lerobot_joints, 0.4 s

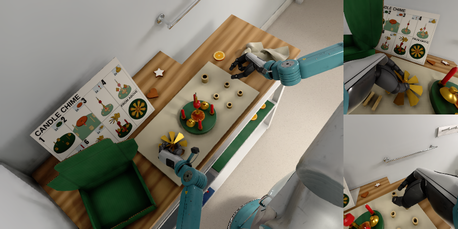R joints 67 66 -85 124 9 -55 144, 524 -226 1044, 50 59 -64, 77 -64 1, 12, tips 16 28 124, 15 66 126, 6 43 74. L joints 28 32 -57 100 -17 -52 134, 536 115 898, 52 -60 -61, -75 -66 0, 15, tips 15 -25 124, 15 -68 125, 7 -44 74. Torso joints 382. Base. Camera 117 328 2027, 40 -24 -88, -69 -72 -12
{"right_j1.pos": 66.5, "right_j2.pos": 65.6, "right_j3.pos": -84.9, "right_j4.pos": 124.3, "right_j5.pos": 9.0, "right_j6.pos": -54.6, "right_j7.pos": 143.5, "right_grip.pos": 13, "right_thumb_x.pos": 15.6, "right_thumb_y.pos": 27.5, "right_thumb_z.pos": 124.3, "right_index_x.pos": 15.0, "right_index_y.pos": 66.0, "right_index_z.pos": 125.9, "right_middle_x.pos": 6.2, "right_middle_y.pos": 43.1, "right_middle_z.pos": 73.6, "left_j1.pos": 28.1, "left_j2.pos": 32.0, "left_j3.pos": -57.3, "left_j4.pos": 100.3, "left_j5.pos": -17.2, "left_j6.pos": -52.5, "left_j7.pos": 133.5, "left_grip.pos": 16, "left_thumb_x.pos": 14.9, "left_thumb_y.pos": -25.4, "left_thumb_z.pos": 124.4, "left_index_x.pos": 15.4, "left_index_y.pos": -68.1, "left_index_z.pos": 125.2, "left_middle_x.pos": 6.6, "left_middle_y.pos": -43.7, "left_middle_z.pos": 74.1, "t1.pos": 382.0, "forward.pos": 0.0, "left.pos": 0.0, "turn_left.pos": 0.0}

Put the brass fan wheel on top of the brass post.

{"right_j1.pos": 66.5, "right_j2.pos": 65.6, "right_j3.pos": -84.9, "right_j4.pos": 124.3, "right_j5.pos": 9.0, "right_j6.pos": -54.5, "right_j7.pos": 143.6, "right_grip.pos": 12, "right_thumb_x.pos": 15.7, "right_thumb_y.pos": 27.4, "right_thumb_z.pos": 124.3, "right_index_x.pos": 14.9, "right_index_y.pos": 65.7, "right_index_z.pos": 125.8, "right_middle_x.pos": 6.3, "right_middle_y.pos": 43.3, "right_middle_z.pos": 73.5, "left_j1.pos": 28.4, "left_j2.pos": 30.0, "left_j3.pos": -57.4, "left_j4.pos": 97.2, "left_j5.pos": -18.3, "left_j6.pos": -51.2, "left_j7.pos": 133.8, "left_grip.pos": 7, "left_thumb_x.pos": 15.0, "left_thumb_y.pos": -32.6, "left_thumb_z.pos": 124.4, "left_index_x.pos": 15.5, "left_index_y.pos": -62.7, "left_index_z.pos": 125.3, "left_middle_x.pos": 6.5, "left_middle_y.pos": -43.9, "left_middle_z.pos": 74.2, "t1.pos": 382.0, "forward.pos": 0.0, "left.pos": 0.0, "turn_left.pos": 0.0}
